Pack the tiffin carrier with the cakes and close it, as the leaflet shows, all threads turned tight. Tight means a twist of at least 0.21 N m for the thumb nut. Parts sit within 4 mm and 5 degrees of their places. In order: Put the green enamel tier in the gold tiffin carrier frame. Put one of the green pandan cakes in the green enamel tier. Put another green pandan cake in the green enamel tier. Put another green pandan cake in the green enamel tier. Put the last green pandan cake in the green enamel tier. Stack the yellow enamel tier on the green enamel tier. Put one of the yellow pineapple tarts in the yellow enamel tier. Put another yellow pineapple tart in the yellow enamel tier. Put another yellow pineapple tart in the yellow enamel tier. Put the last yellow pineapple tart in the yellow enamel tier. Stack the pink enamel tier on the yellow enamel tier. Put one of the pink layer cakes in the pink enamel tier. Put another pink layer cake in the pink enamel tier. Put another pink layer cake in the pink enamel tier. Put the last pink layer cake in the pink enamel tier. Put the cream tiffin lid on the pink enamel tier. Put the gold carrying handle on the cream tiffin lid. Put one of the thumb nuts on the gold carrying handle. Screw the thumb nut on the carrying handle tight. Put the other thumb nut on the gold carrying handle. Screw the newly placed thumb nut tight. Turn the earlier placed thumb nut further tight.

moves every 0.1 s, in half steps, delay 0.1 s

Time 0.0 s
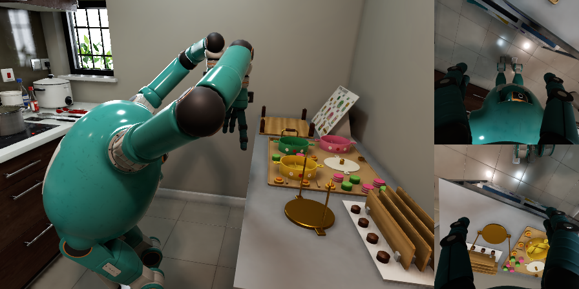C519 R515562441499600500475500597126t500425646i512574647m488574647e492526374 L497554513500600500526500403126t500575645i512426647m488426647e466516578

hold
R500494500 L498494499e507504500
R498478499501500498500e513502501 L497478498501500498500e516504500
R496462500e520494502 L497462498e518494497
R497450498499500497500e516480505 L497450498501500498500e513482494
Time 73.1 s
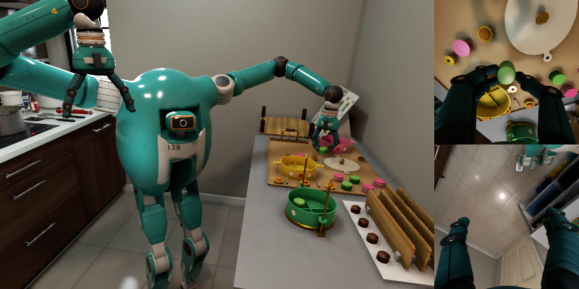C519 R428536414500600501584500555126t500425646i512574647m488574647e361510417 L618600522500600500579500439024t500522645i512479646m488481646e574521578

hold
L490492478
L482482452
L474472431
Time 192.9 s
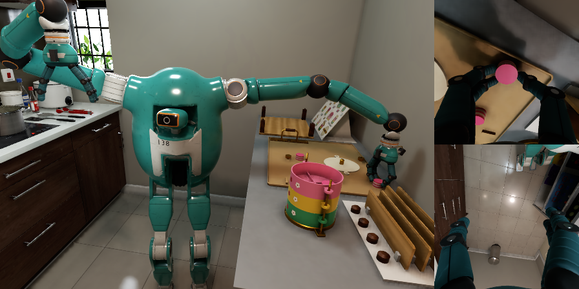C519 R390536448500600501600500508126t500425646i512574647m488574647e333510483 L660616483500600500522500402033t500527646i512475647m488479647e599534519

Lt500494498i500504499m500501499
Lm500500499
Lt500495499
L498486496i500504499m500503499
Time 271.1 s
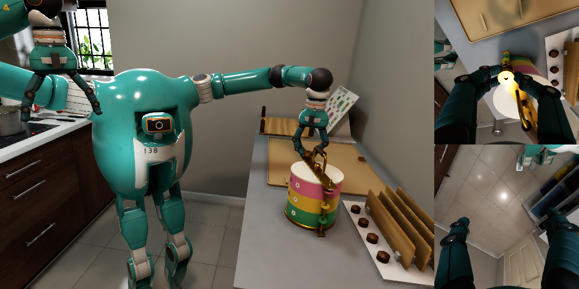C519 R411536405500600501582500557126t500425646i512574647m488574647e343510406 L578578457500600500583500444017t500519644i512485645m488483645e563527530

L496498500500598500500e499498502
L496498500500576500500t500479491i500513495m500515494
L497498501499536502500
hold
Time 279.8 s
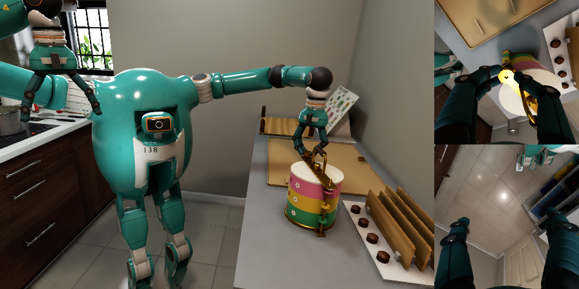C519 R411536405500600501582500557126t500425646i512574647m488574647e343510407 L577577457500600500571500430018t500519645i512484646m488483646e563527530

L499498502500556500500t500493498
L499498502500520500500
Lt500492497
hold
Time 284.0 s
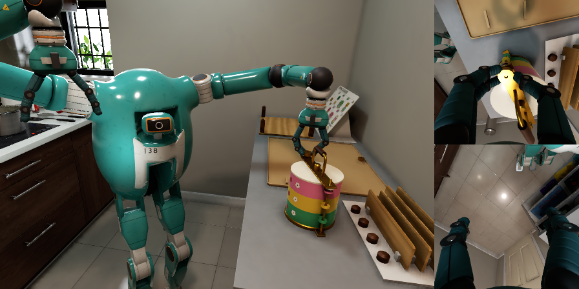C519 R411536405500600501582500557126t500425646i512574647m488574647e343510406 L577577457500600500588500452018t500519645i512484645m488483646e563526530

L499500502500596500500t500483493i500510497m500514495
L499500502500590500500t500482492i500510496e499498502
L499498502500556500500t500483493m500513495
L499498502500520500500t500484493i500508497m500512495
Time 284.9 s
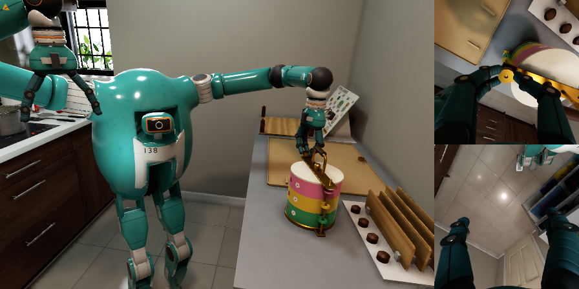C519 R411536405500600501582500557126t500425646i512574647m488574647e343510406 L577577457500600500536500407018t500519645i512485645m488483646e563527530

L499500502500462500500t500502500i500497500m500497500
L500500500500434500500t500503500i500496500m500496500
L500500500500408500500m500497500
L500500500500396500500
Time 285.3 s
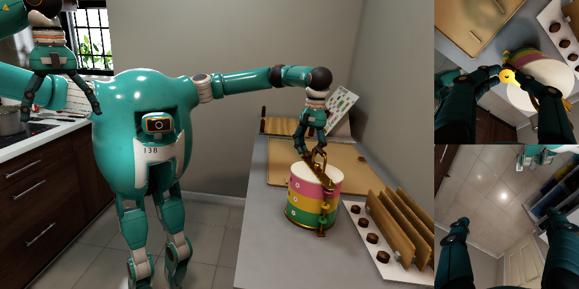C519 R411536405500600501582500557126t500425646i512574647m488574647e343510406 L577577457500600500563500422024t500522645i512482646m488481647e563527530

L500500500502392501500
L500500500502394501500i500498500m500498500
L500500500500394500500i500497501e497490501
L500498500500394500500t500501500m500498500
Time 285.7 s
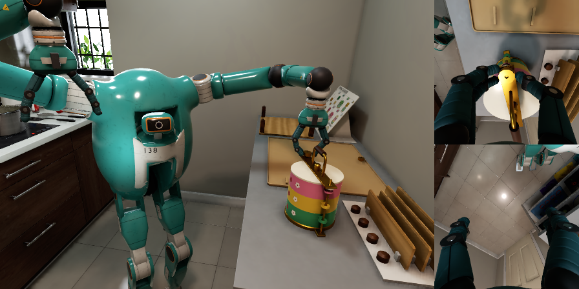C519 R411536405500600501582500557126t500425646i512574647m488574647e343510406 L577578457500600500600500490027t500523645i512480646m488479647e563526530

L500498500500392500500i500497501
L500504500500394500500
L500500500500402500500
L502498501500438500500
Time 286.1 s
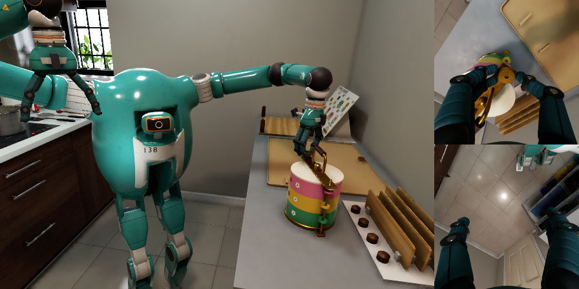C519 R411537405500600501582500557126t500425646i512574647m488574647e343510407 L577578457500600500576500565030t500524645i512477647m488477647e563525530

L500498500500478500500
L500500500500496500500
hold
L500500500t500496500i500505500m500504500
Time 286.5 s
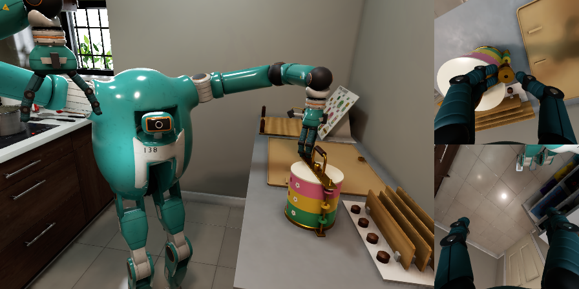C519 R410536405500600501582500557126t500425646i512574647m488574647e343510407 L577577457500600500555500584030t500524645i512477647m488477647e563525530

Lt500495500m500505500
Li500506500m500505500
Lt500497499i500503499m500502499
Lt500488496i500509497m500508497
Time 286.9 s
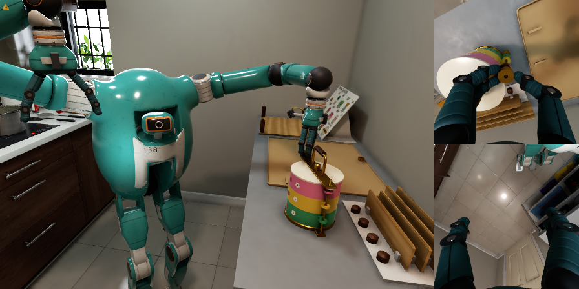C519 R411536405500600501582500557126t500425646i512574647m488574647e343510407 L577577458500600500555500584022t500521646i512482647m488481647e563525530

Lt500481492i500514495m500513495
L500500500500508500500t500480491i500514494m500515494
L500498500500542500500m500514495
L499498497500576500500t500481492i500515495m500515495
L499498497500592500500
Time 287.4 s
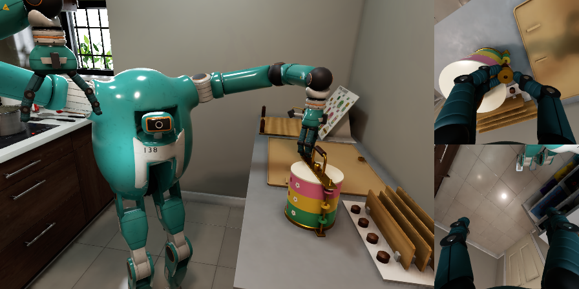C519 R411536405500600501582500557126t500425646i512574647m488574647e343510407 L577578458500600500566500575018t500518645i512484646m488483646e563525530

L498498499498596499500i500514495e500498500
L498498499500598500500
L498498499500598500500t500482492i500512495m500513495
L498498499500598500500t500483494i500511496m500512496
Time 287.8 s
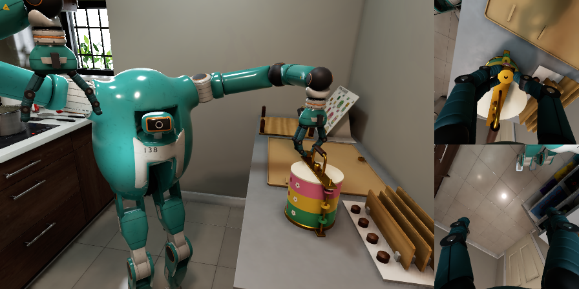C519 R411536405500600501582500557126t500425646i512574647m488574647e343510407 L577578457500600500599500514018t500519645i512484646m488483646e563525530

L498498499500596500500t500484494i500510496
L497498501500596500500t500485494m500511496
L497500501500596500500i500509496m500510496
L497500501500598500500t500486495i500508497m500509497
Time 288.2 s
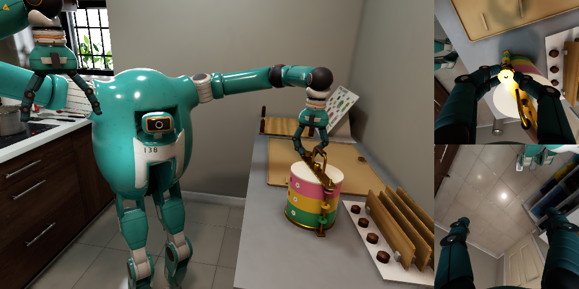C519 R411536405500600501582500557126t500425646i512574647m488574647e343510407 L577578457500600500583500444018t500519645i512484646m488483646e563527530

L499498502500592500500t500487495e501498503
L499498502500556500500
L499498502500520500500i500508497m500508497
hold
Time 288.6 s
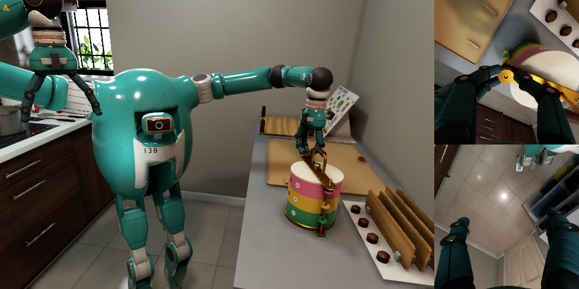C519 R411537405500600501582500557126t500425646i512574647m488574647e343511406 L577578457500600500537500407018t500519645i512484646m488483646e563527530

hold
L499500502500494500500t500491497i500506498m500506498
L499500502500490500500t500497499i500502499m500502499
L498500503500480500500t500501500i500499500m500499500
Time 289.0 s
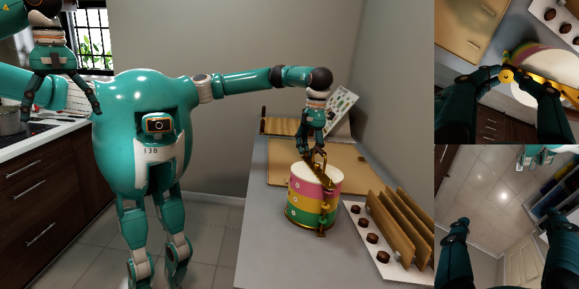C519 R411536405500600501582500557126t500425646i512574647m488574647e343510406 L577578457500600500536500407019t500519645i512484646m488483646e563527530

L499500502500464500500t500502500i500498500m500498500
L499500502500434500500t500503500i500496500m500497500
L500500500502406501500t500503500i500496500m500496500
L500500500502396501500
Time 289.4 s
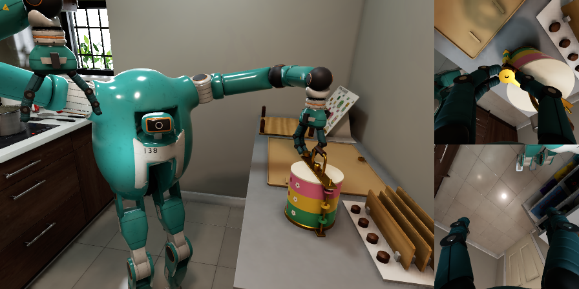C519 R410536405500600501582500557126t500425646i512574647m488574647e343510406 L577578457500600499562500422023t500522646i512482646m488481646e563527530

L500500500500394500500i500497500
L500500500500394500500i500497500m500498500
L500500500500392500500e497490501
L500500500500392500500
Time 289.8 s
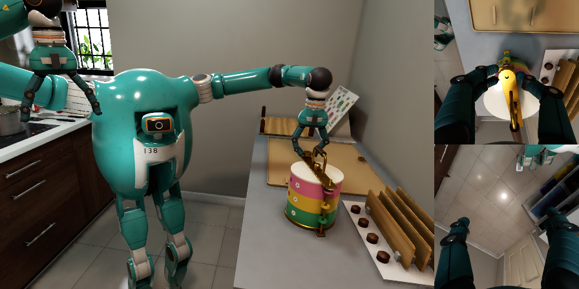C519 R411536405500600501582500557126t500425646i512574647m488574647e343510406 L577578458500600500599500490029t500524646i512478646m488478646e563526530

L500498500500394500500
L500502500502394501500
L500500500500400500500
L500500500500438500500
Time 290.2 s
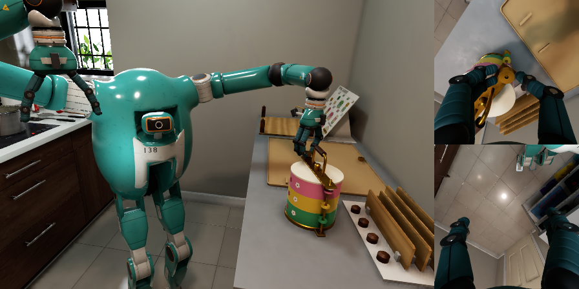C519 R411537405500600501582500557126t500425646i512574647m488574647e343510406 L577578457500600500576500565030t500524646i512477646m488477646e563525530

L502498501500478500500
hold
L500500500
Lt500495500i500503501m500503501
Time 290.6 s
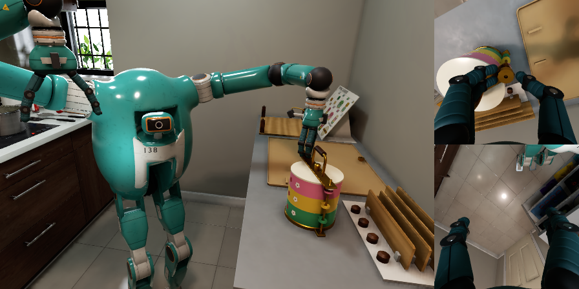C519 R411536405500600501582500557126t500425646i512574647m488574647e343510406 L577578458500600500555500584030t500524646i512477646m488477646e563525530

Li500504501m500504501
Lt500495500i500504500m500504500
Lt500497499i500502499
Lt500489496i500508497m500508497
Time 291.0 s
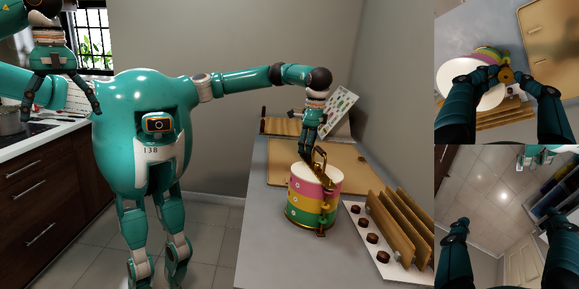C519 R411536405500600501582500557126t500425646i512574647m488574647e343510406 L577578458500600500555500584023t500520646i512481647m488480647e563525530

Lt500482492i500513495m500513495
L498498499500506500500t500480491i500514495m500514495
L498498499500540500500m500513495
L499498497500578500500t500479491i500515495m500515495
L498498499500594500500m500514495e500498500
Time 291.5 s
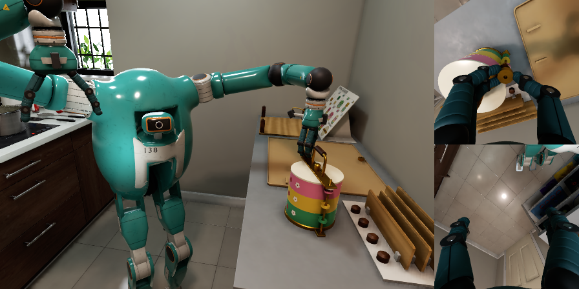C519 R411536405500600501582500557126t500425646i512574647m488574647e343510406 L577578458500600500565500576018t500518645i512483646m488483646e563525530

L498498499500596500500
L498498499500598500500t500481492i500514495m500513495
L498498499500598500500t500482492i500512495m500512495
L497498501500598500500t500483493i500512496m500511496
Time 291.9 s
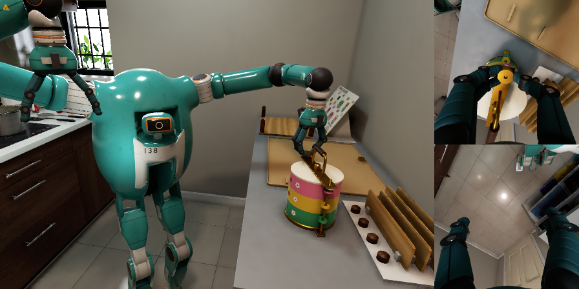C519 R411536405500600501582500557126t500425646i512574647m488574647e343510406 L577578457500600500599500514017t500518645i512483646m488484646e563526530

L497498501500596500500i500511496m500510496
L497498501500596500500t500484493
L497498501500598500500
L496498502500598500500e499498502
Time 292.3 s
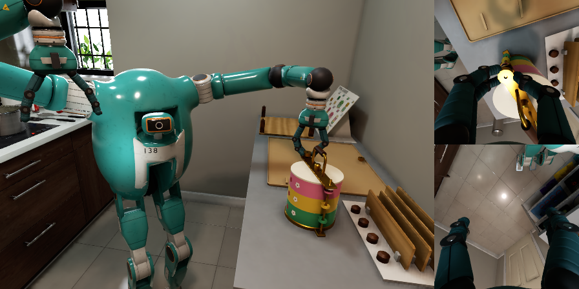C519 R411536405500600501582500557126t500425646i512574647m488574647e343510406 L577578457500600500583500444018t500518645i512483646m488484646e563527530

L496498502500590500500t500484494m500509497
L498498503500556500500i500510496
Lt500483493
hold
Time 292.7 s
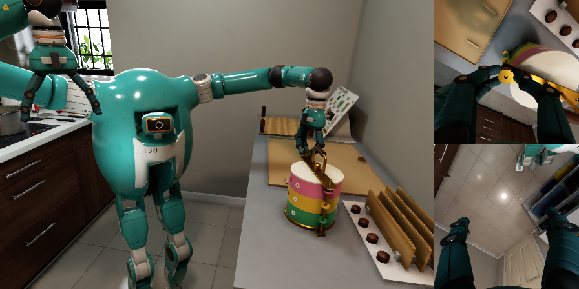C519 R411536405500600501582500557126t500425646i512574647m488574647e343510406 L577578457500600500536500407018t500519645i512483646m488484646e563527530

L498498503500500500500
Lt500484494i500509497m500508497
Lt500488496i500507498m500506498
L499498502502494501500t500496498i500502499m500502499
L499498502502488501500t500501500i500499500m500499500
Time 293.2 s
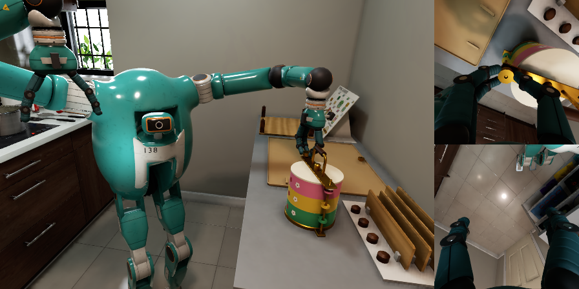C519 R411536405500600501582500557126t500425646i512574647m488574647e343510406 L577578457500600499535499406018t500519645i512483646m488484646e563527530

L498498503500478500500t500502500i500498500m500498500
L499500502500464500500t500503500i500497500m500497500
L499500502500434500500i500496500m500496500
L500500500500408500500t500501499i500497500m500497500
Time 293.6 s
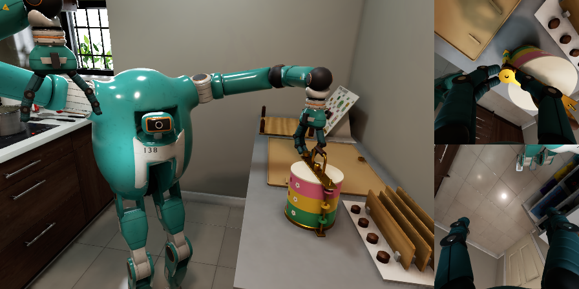C519 R410536405500600501582500557126t500425646i512574647m488574647e343510406 L577578457500600500556500417025t500523646i512481646m488481646e563527530

L500500500500396500500
L500500500502392501500t500501500i500499500m500498500
L500500500502392501500i500499500e498490499
L500500500500394500500i500498501m500498501
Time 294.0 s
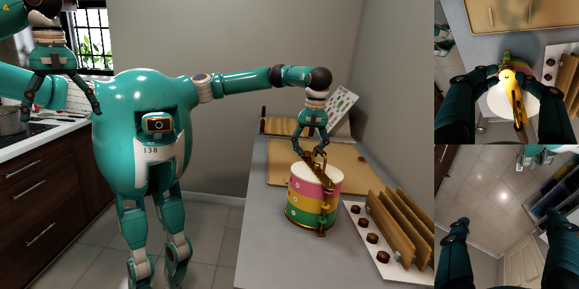C519 R411537405500600501582500557126t500425646i512574647m488574647e343510406 L577578457500600500598500480028t500524645i512478646m488478646e563527530

L500500500500394500500
L502498501500392500500
L502500501500392500500
L500500500500400500500
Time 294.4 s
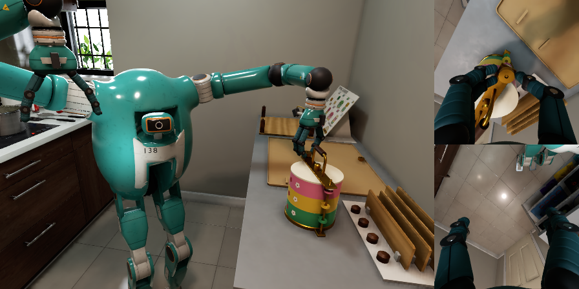C519 R411536405500600501582500557126t500425646i512574647m488574647e343510406 L577578457500600500582500558030t500524645i512477647m488477647e563525530

L500500500500438500500
hold
hold
L500498500500500500500
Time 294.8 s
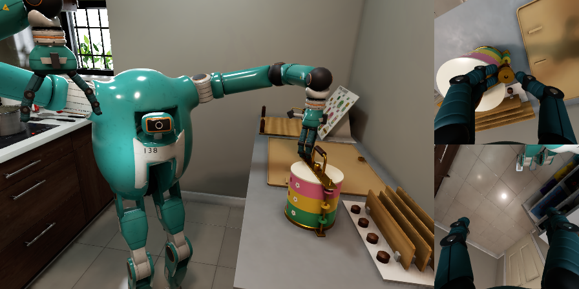C519 R411536405500600501582500557126t500425646i512574647m488574647e343510406 L577578457500600500555500584030t500524645i512477647m488477647e563525530

hold
Lt500496500i500505500m500505500
Li500506500
Lt500496500m500506500
Lt500497499i500503499m500503499
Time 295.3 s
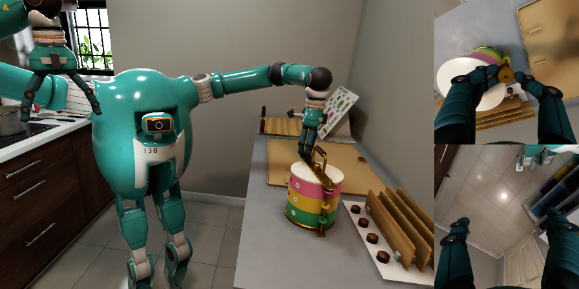C519 R411536405500600501582500557126t500425646i512574647m488574647e343510406 L577577457500600500555500584025t500521645i512480647m488480647e563525530

Lt500488496i500509497m500510497
Lt500480492i500515494m500515494
L500500500500506500500t500480491i500515494m500515494
L498500499500540500500t500481492i500514495
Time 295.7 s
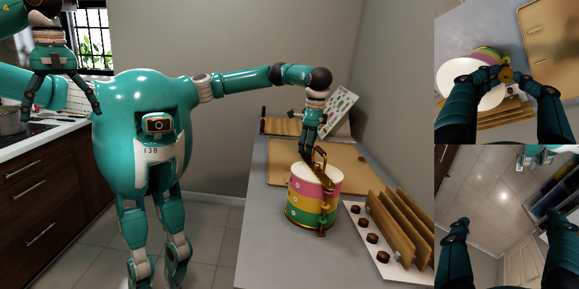C519 R411536405500600501582500557126t500425646i512574647m488574647e343510406 L577578458500600500555500583017t500518645i512484646m488484646e563525530

L498500499500578500500t500484494i500512496m500512496
L498500499500594500500t500485494i500511496m500511496e499498497
L498500499500598500500t500486495i500510497
L498500499500596500500t500487495i500509497m500510497
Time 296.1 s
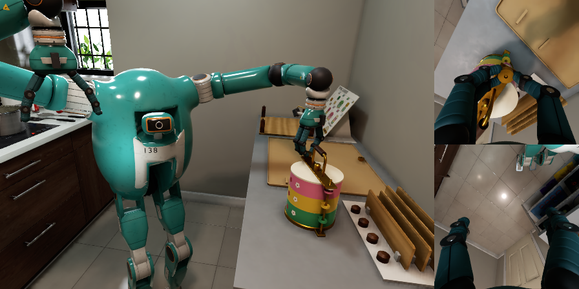C519 R411536405500600501582500557126t500425646i512574647m488574647e343510406 L577578457500600500591500541017t500518645i512484646m488484646e563525530

L498500499500596500500m500509497
L497500501500598500500t500488496i500508498m500508498
L497500501500598500500t500489496i500507498
L497500501500598500500t500490496m500507498
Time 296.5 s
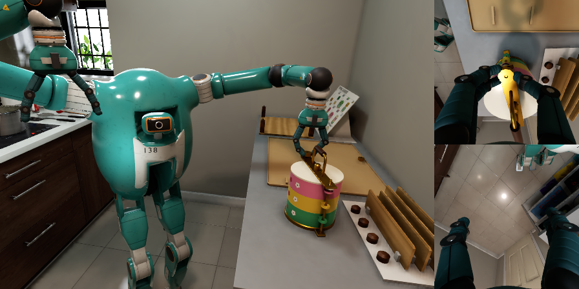C519 R411536405500600501582500557126t500425646i512574647m488574647e343510406 L577578457500600500595500469017t500519645i512484646m488484646e563526530

L499500502500596500500t500491497i500505498m500506498
L499500502500596500500t500492497m500505498
L499500502500590500500t500493498i500504499m500504499e500498500
L499500502500558500500i500503499
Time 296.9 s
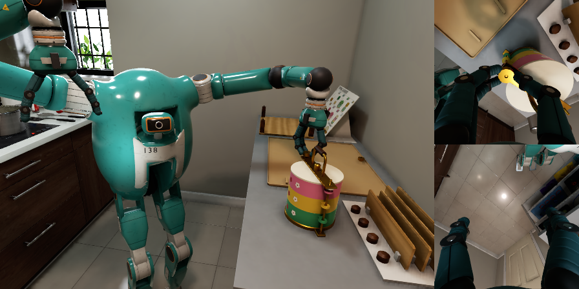C519 R411536405500600501582500557126t500425646i512574647m488574647e343510406 L577578457500600500550500414018t500519645i512484646m488484646e563527530

Lm500503499
hold
Lt500493498i500503499
Lt500495498i500502499m500502499
L499500502500496500500t500498500i500501500m500501500
L499500502500490500500t500501500i500499500m500499500
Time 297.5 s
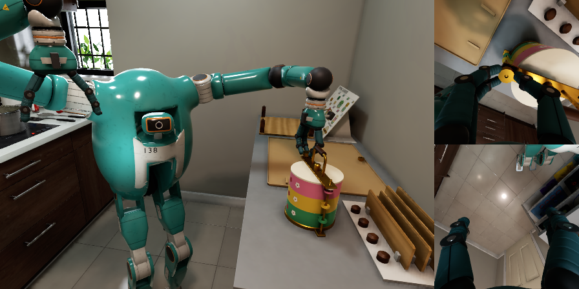C519 R411536405500600501582500557126t500425646i512574647m488574647e343510406 L577578457500600500535500406018t500519645i512484646m488484646e563527530

L499502502500478500500t500502500i500498500m500498500
L500502500500464500500t500503500i500496500m500496500
L500502500502434501500t500504500i500495500m500495500
L500500500502408501500t500504500i500495500m500494500
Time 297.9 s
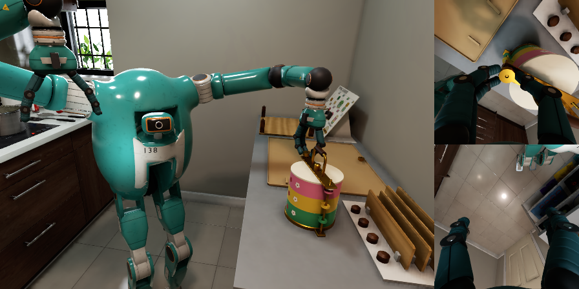C519 R410536405500600501582500557126t500425646i512574647m488574647e343510406 L577578457500600499550499413023t500522646i512482646m488482647e563527530

L500500500500396500500m500496500
L500500500500394500500t500500499
L500498500500394500500t500499500
L500498500500392500500t500499500e497490501
